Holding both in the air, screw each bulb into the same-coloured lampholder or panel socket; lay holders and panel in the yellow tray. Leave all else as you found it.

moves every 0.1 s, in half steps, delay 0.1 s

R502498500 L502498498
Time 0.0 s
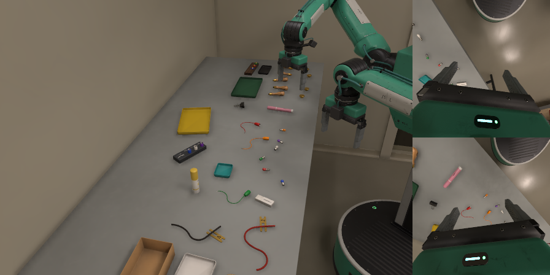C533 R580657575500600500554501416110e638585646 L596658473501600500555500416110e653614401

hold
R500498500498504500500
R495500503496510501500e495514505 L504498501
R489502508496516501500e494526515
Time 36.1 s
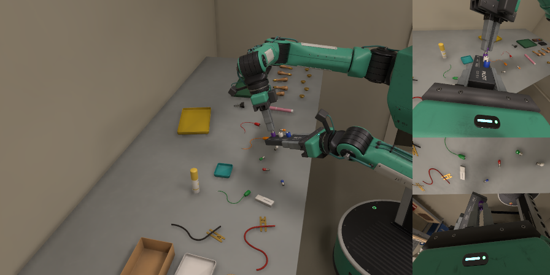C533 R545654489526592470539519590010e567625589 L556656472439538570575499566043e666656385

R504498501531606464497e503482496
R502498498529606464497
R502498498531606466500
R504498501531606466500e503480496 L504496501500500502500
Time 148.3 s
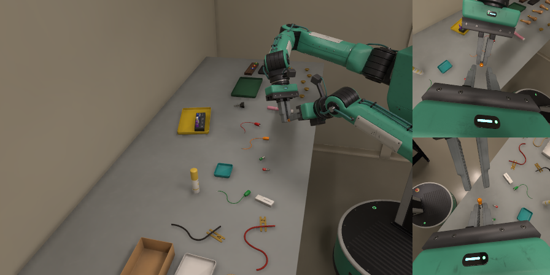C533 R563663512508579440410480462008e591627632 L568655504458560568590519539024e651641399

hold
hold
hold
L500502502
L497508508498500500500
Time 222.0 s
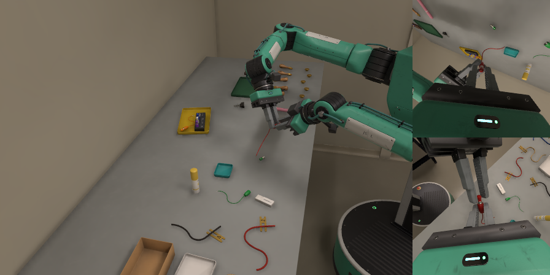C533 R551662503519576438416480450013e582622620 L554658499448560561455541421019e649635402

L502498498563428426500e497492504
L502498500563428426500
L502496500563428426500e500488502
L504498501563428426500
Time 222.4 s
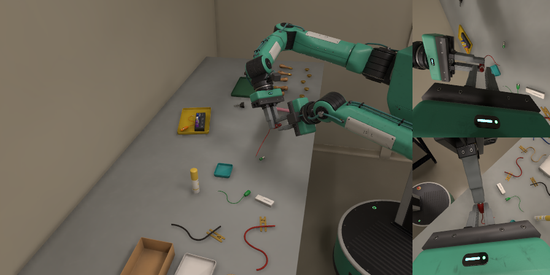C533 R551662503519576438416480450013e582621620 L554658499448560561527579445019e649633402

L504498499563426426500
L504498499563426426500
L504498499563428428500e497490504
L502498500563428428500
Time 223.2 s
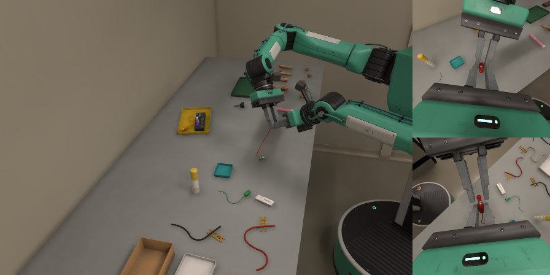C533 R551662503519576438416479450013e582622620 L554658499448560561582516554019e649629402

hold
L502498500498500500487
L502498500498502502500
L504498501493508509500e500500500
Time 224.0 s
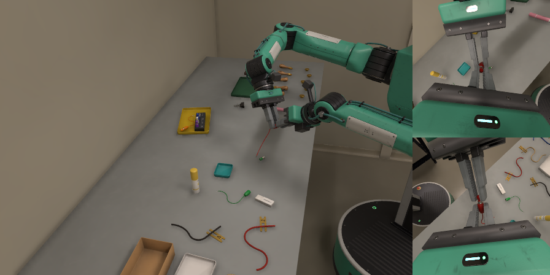C533 R551662502518576438416479450013e582621620 L554658499448560561584549523009e649630402

L502498500437574576500
L502498498437574574500e495514505
L502496498437572574500
L502496498437572574500
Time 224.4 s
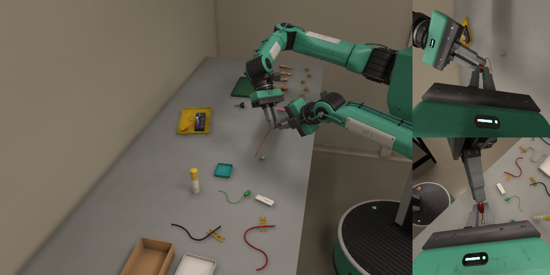C533 R551662503518576438416479450013e582621620 L554658499449560561548579462009e649633402

L502496500437572574500e495510505
L502498500439572574500
L502498498439572574500e500506500
L502498498437572576500
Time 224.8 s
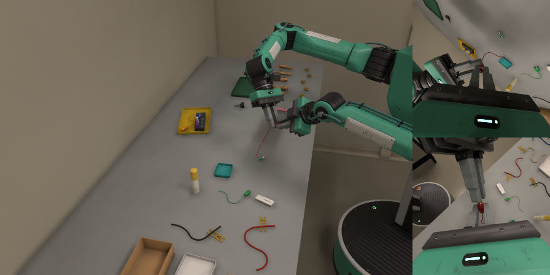C533 R551662503518576438416479450013e582621620 L554658499449560561467552421009e649635402

L502496500437572576500
L502498500437572576500
L502496500437572576500e499504504
L502496498437572576500
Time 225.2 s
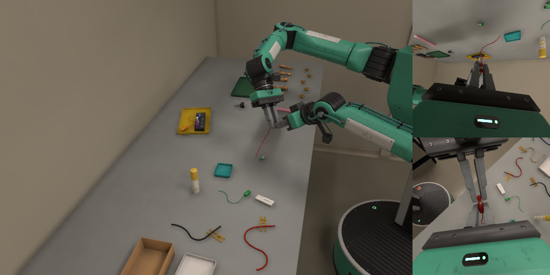C533 R551662503518576438416479450013e582621620 L554658499449560561421495439009e649637402

L502496500437572574500
L502496500437572574500e497504504
L502498500439574576500
L504498501439574576500
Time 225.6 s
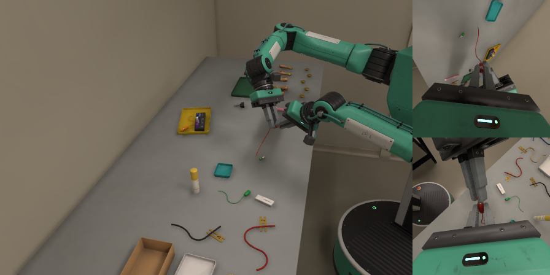C533 R551662503519576438416479450013e582622620 L553658499449561561429431509009e648637403

L502498500439572574500e498504502
L502496500437572574500
L504496501437572576500
L504496501439572576500e500506500
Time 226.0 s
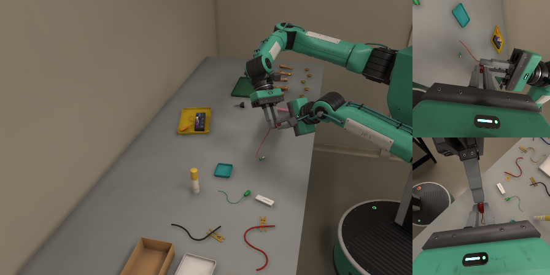C533 R551662503518576438416479450013e582621620 L553658499449561561492426567009e648637403

L502498498439572574500
L502498498442568568500
L502498500464544543500
hold
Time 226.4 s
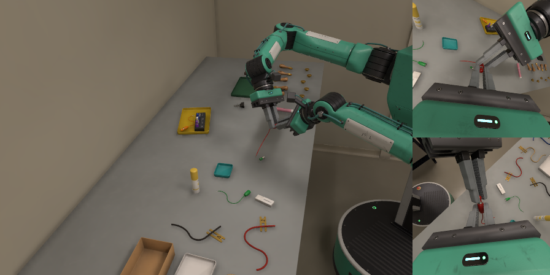C533 R551662503518576438416479450013e582621620 L553658499448560561552466578009e648638403

L504496501497502504500
L504496499500500502500
L504498499500500500510
L502498498502498498500
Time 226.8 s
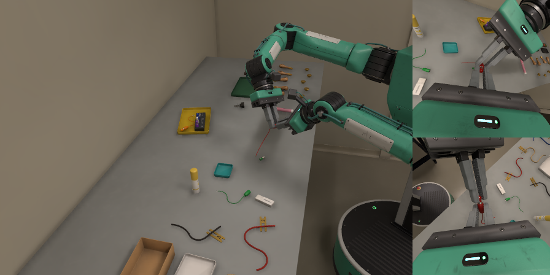C533 R551662503519576438416479450013e582621620 L553658499448560561560475576010e648639403

L502498500507492493500
L504498501529468468500e500498500
L504498501551442443500
L504498499561430430500
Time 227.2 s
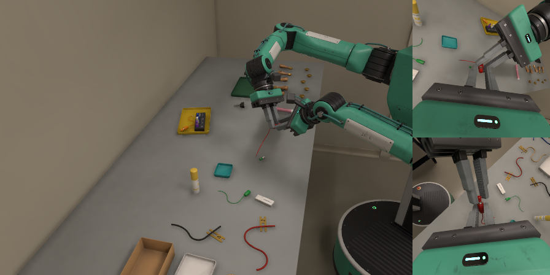C533 R551662503519576438416480450013e582621620 L553658499448560561542456579019e648638403

L502498498561428426500e498498502
L502498498563426424500
L502496500563426426500
L504498501563428428500e498500502
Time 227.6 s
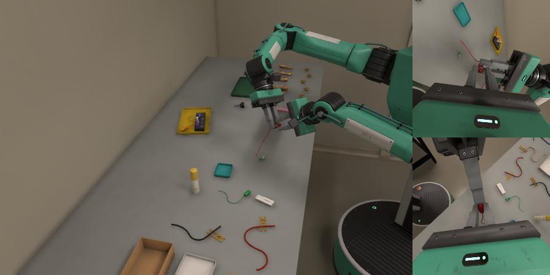C533 R551662503519576438416480450013e582621620 L553658499448560561478422559019e648638403

L504498501563428426500
L504498499563428426500e498496502
L502498498563426426500
L502496498563426426500
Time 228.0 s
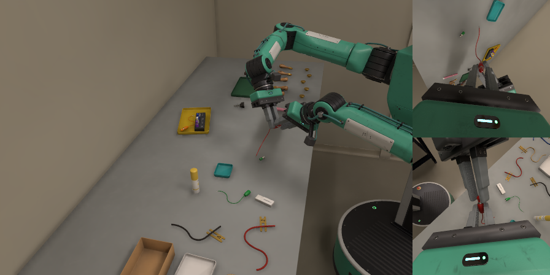C533 R551662503519576438416479450013e582621620 L553658499448560561419443488019e648637402

Re497500493 L504498501563428426500e497496504
L504498501563428426500
L502498498563428426500
L504498499563428426500e500496500
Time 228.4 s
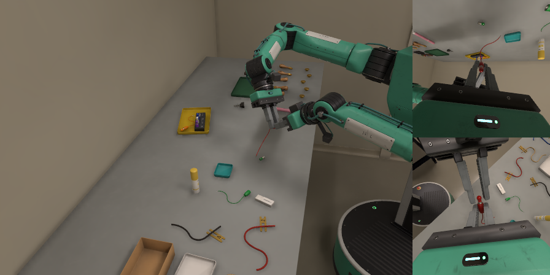C533 R551662503519576438416480450013e582621620 L553658499448560561423498437019e649636402

Re496508497 L504498499561428426500
L504498501561428426500
L502500500563428426500e497500504
L502494500563426428500
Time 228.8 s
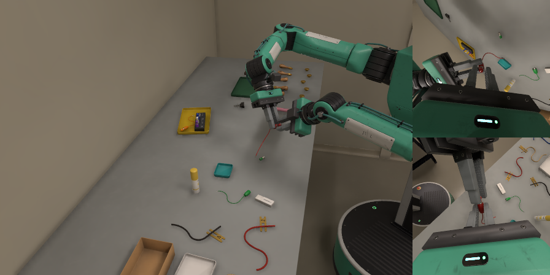C533 R551662503518576438416480450013e582622620 L553659499449561561489565425019e649635402

L504496499563426426500e502490498
L504498499563428428500
L502498498563428426500e500490502
L504500501563426426500
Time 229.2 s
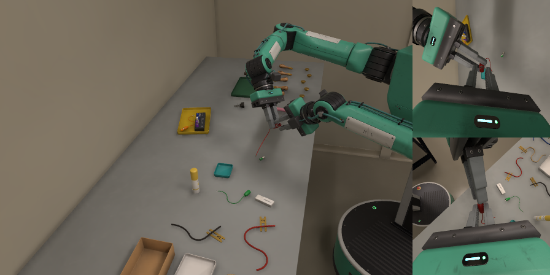C533 R551662503518576438416479450013e581621620 L553658499448560561558577473019e649633402

L502496500563428428500
L504496501563428426500
L504498499558432432500e500490502
L504500499536456457500
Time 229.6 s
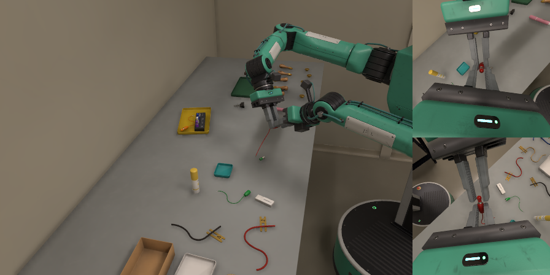C533 R551662503518576438416479450013e582622620 L553658499449560561586532540019e649631402

L502498498514484484500
hold
hold
L504498501497502504487
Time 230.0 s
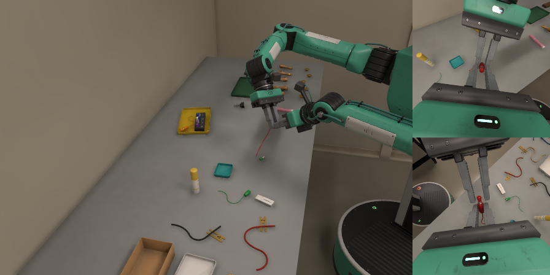C533 R551662503519576438416479450013e581622620 L553658499449560561583516554019e649629402

L504498501493508509500
L504498501473532533500
L502498500451556558500e498514502
L502498500441568570497
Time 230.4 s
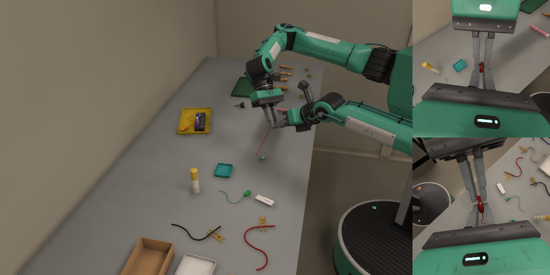C533 R551662503518576438416480450013e582622620 L553658499448560561586536537010e649630402

L502498500439572572497
L502498500439572572500e495512505
L502496500437572574500
L502496500437570574500
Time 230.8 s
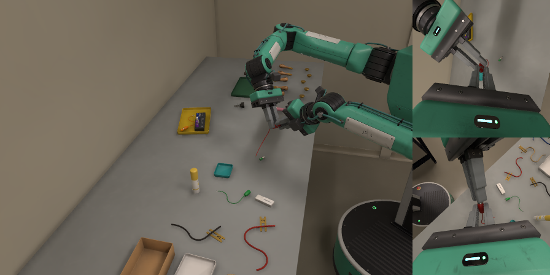C533 R550662503518576438416479450013e582622620 L553658499449560561556577471010e649633402

L502498500439570574500
L502498498439572572500e497514504
L502498498439572572500
L502496500439572574500e495504505
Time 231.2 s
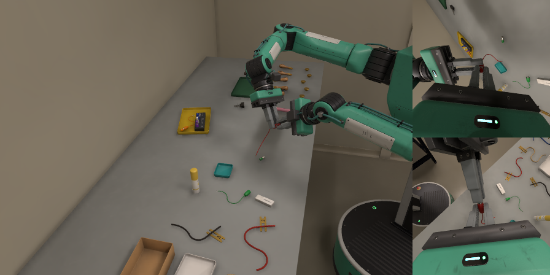C533 R551662503518576438416479450013e582622620 L553659499449560561487565425010e649635402

L502496500439572574500
L504498501437570574500
L502500500439570574500
L502498500439570574500e500504502
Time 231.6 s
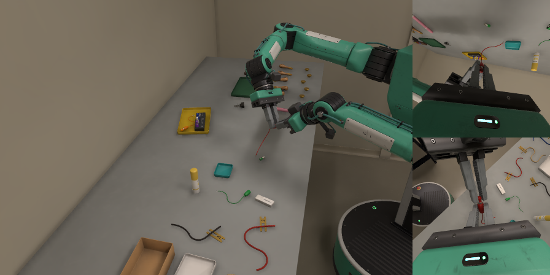C533 R551662503518576438416479450013e582621620 L554659499448560561427507432010e648636402

L502496500439572574500
L502496500437572574500
L502496500439570572500
L502498500439570574500e498504502
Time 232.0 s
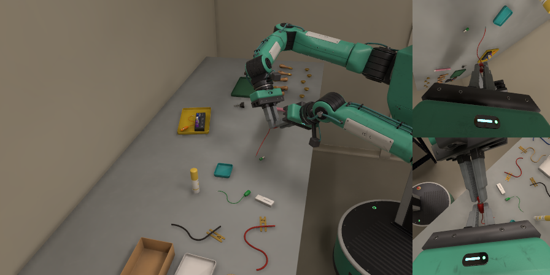C533 R551662503518576438416479450013e582622620 L553658499449561561418443488010e648637403

L502498500439570574500
L502496500439572574500
L502496500439572574500e498502502
L502498500439572574500
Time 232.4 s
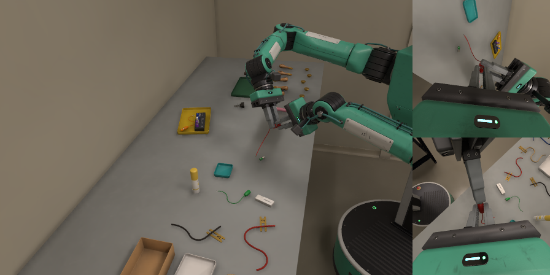C533 R551662503518576438416479450013e582622620 L553658499448560561459420544010e648638403

L504498501442566568500
L504498501464542543500
L504498501485518518500
hold
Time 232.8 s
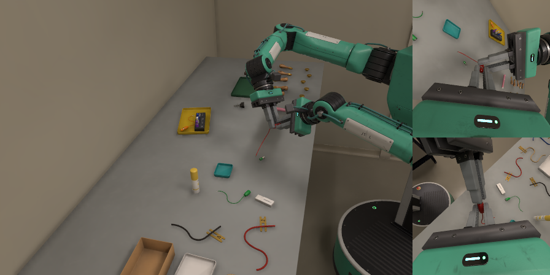C533 R551662503518576438416479450013e582622620 L553659499448560561521440577010e648638403

L502498500500500500497
L502498500502500500515
hold
L504498499500500500500
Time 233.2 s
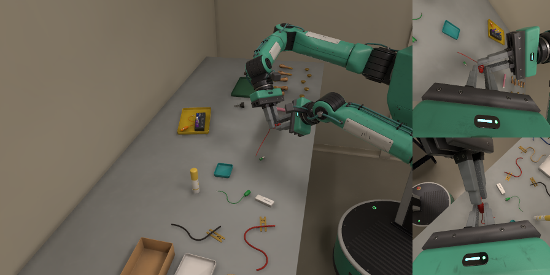C533 R551662503518576438416479450013e582622620 L553658499448560561522440577018e648638403

hold
hold
hold
R495502509 L509490491
R484508526504500503500 L514484484
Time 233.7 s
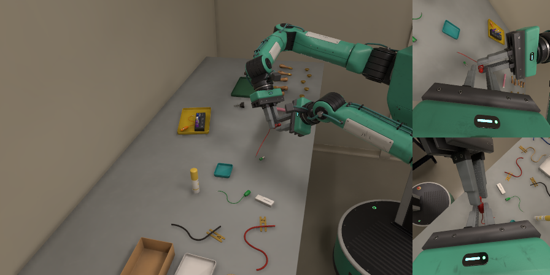C533 R551662503519576438416480450013e581622620 L553658499448560561522440577024e648638403

R464512555507496509500 L519480480
R444512581512492514500e513506520 L518480484
R431510601518490517500e515500520 L511486492
R424508610520490519500e514502518
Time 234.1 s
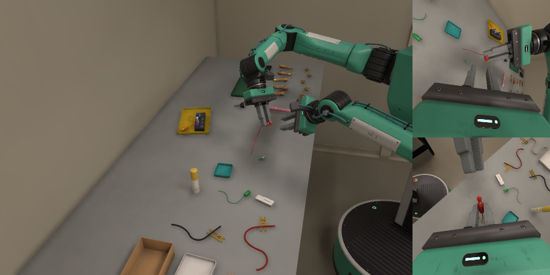C533 R543665513516580442419477447013e584624624 L556655496448560561521440577024e651637399

R423506614521488521500e510504514 L502498498
R423506614521488519500e507502509
R423504614523488520500e503502505
R423504614523486520500e500500500
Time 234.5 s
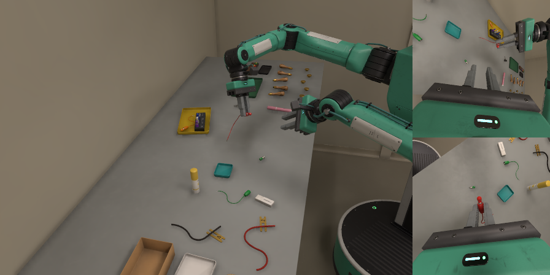C533 R527667537509589455427475437013e587625628 L556655496448560561522440577024e651637399

R421504616524486518500e499494496
R423504614524486518500e493494491
R423502614524486518500e490492486
R423502616524486516500e486494482 L504498499
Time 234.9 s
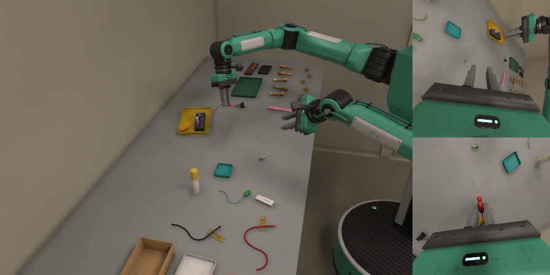C533 R510668561501595470437477426013e587624628 L556655496448560561522440577024e651637399

R421502614524486516500e481490475
R421502616526484516500e476488468
R421502616526484516500e473486462
R423502612526486514500
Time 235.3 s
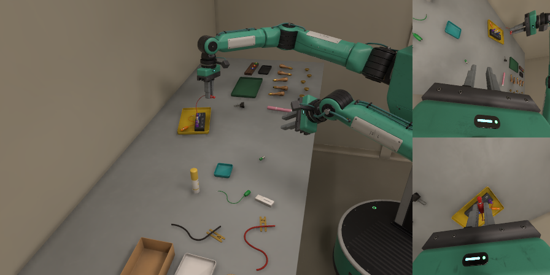C533 R493669586494599486447485417013e585623625 L557655496448560561522440577024e651637399

R431508603525488512500
R443516585521490509500
R462522555513492506500
R482520526
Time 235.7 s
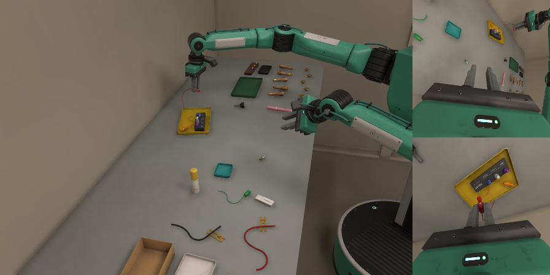C533 R479672608488599501456495410013e579622616 L557655496448560561522440577024e651637399

R495510507504498503500
hold
hold
hold
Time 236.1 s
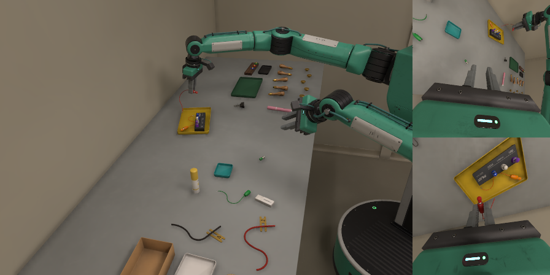C533 R476675611486599503458497409013e577623613 L557655496448560561522440577024e651637399

R504498501
hold
hold
R506496499
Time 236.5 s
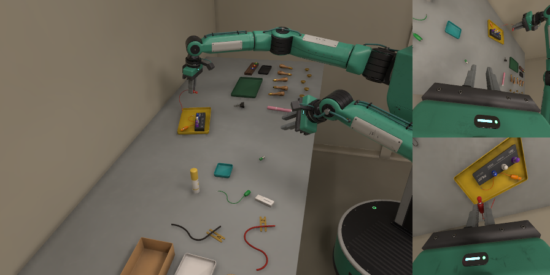C533 R476675611486599504458497409013e577623613 L557655496448560561522440577024e651637399

hold
hold
hold
hold
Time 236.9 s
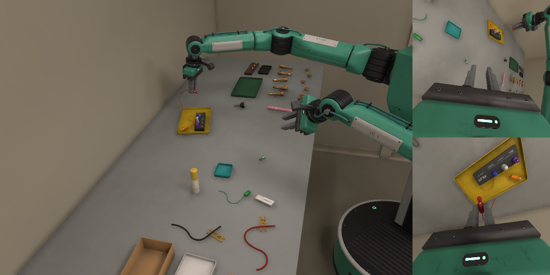C533 R476675611486599504458497409013e577623614 L557655496448560561522440577024e651637399

R508506501498500498500
R514520504499500496500
R521542509499500494500
R529558512497500492500
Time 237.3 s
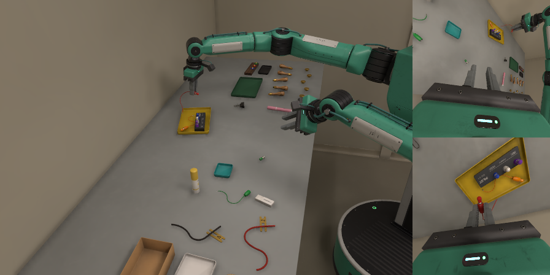C533 R477679612488599503458498409013e577624614 L557655496448560561522440577024e651637399

R532572515496500487500e496524499
R534578517496500487500
R529574512495500489500
R525566510497500492500
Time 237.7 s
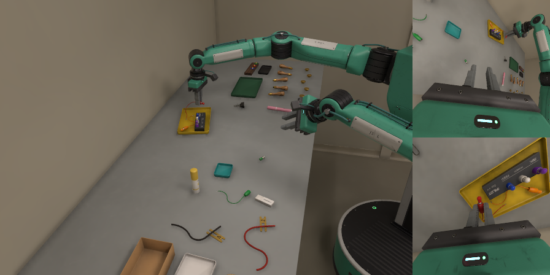C533 R483695615497600500458499409013e578629617 L557655496448560561522440577024e651637399

R517550507499500494500
R510534503
R506516499
R504504499
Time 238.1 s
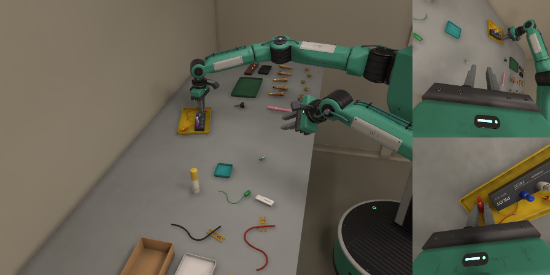C533 R485704616501600499457500409013e578634617 L557655496448560561522440577024e651637399

R504498499
hold
hold
R504496501
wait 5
R504496499500500500510
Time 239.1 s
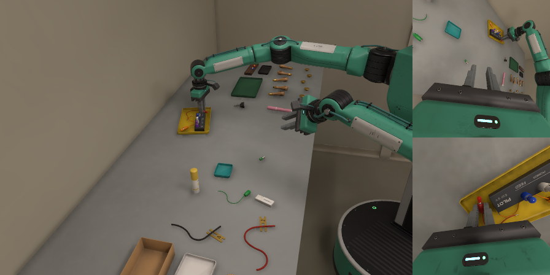C533 R486705616501600499457500409013e578635617 L557655496448560561522440577024e651637399

R504496499500500500508
hold
hold
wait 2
R504482499 L503498496507492493500
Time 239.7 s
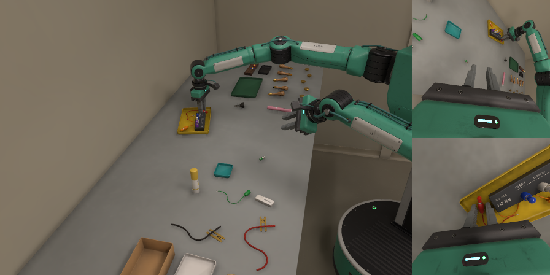C533 R486705616501600499457500409021e578635617 L557655496448560561522440577024e651637399

R504466499 L501498490517480482500
R504440501 L503498480531462464500
R504422499500498500500 L504498472544448450500
R510422487500484500500e504472501 L505498468551438443500e514490488
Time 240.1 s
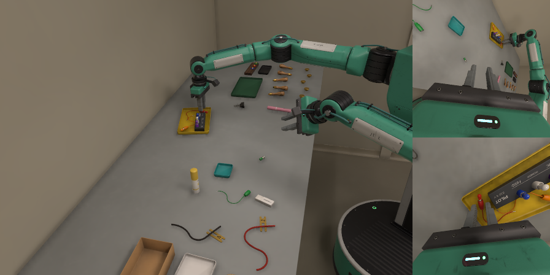C533 R486701616501600499458500409021e578632618 L556655494448560561508433574024e652637398

R520436473500464500500e509472509 L503500466553434439500e512486486
R533458452500432500500e519482523 L503498468555432437500e514490488
R544482436500406500500e522498529 L503500468557432437500e512498490
R549496424500392500500e520502527 L503500468559432438500e514498488
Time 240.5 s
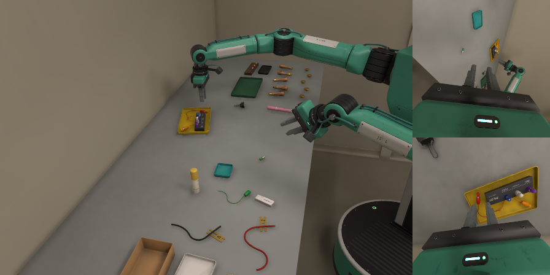C533 R489686611500600499483499401021e582627622 L556655487446560559444422528024e655636394

R552500421498388500500e517502521 L503500468559432438500
R552498419498386500500e510504514 L503500466559432438500
R554498421500386500500e507504509 L503498466559432440500
R554500419500384500500e503502505 L503498466559432440500
